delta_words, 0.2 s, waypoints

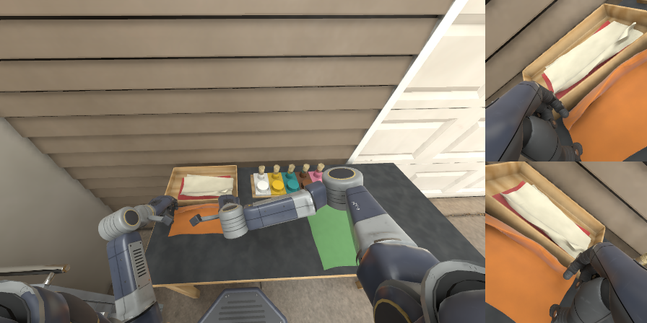R -74 609 300, -9 100 4, -14 -5 99, 25, tips 15 19 124, 15 74 125, 7 43 74, -10 40 66, -21 39 60. L -274 610 298, 9 100 5, -7 5 -100, 25, tips 15 -19 124, 15 -75 125, 6 -43 74, -10 -40 66, -21 -40 59. Base. Camera 672, 0 72 70, 100 0 0

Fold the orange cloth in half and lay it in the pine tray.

R down 3 near 16 tipnear 3 open 1t500501500m500500499r500500499l500500500 L right 1 down 4 near 16 tipnear 3 open 1t500500500i500500500m500500500r500500499l500500500 B500500500
